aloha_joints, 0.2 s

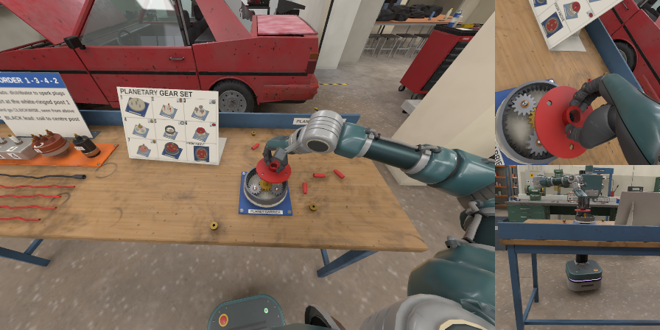R joints 81 69 -79 126 67 -62 36, 481 -166 976, 1 0 -100, 91 43 1, 26, tips 15 26 124, 24 67 125, 6 67 125, -10 42 56, -22 42 51. Torso joints 670. Base. Head -9 48. Camera 131 -18 1389, 66 -11 -74, -16 -99 0
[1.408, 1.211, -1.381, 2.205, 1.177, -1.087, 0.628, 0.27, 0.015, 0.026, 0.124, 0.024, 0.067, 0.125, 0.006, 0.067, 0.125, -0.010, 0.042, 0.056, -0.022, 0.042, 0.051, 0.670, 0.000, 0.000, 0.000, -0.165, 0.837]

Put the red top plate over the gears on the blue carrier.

[1.391, 1.159, -1.385, 2.271, 1.087, -1.149, 0.797, 0.12, 0.018, 0.048, 0.117, 0.022, 0.054, 0.122, 0.006, 0.057, 0.121, -0.011, 0.042, 0.056, -0.022, 0.042, 0.051, 0.670, 0.000, 0.000, 0.000, -0.165, 0.837]
